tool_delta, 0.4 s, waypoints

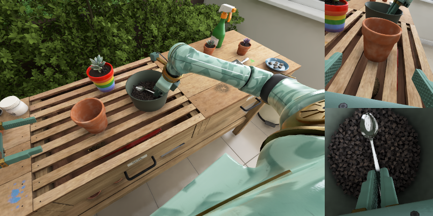R -20 444 422, -39 90 18, 42 0 91, 7. L -389 398 205, 78 29 55, 57 1 -82, 110. Camera 499, 0 79 61, 100 0 0

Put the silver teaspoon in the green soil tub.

R499500502500500500493 L500500500
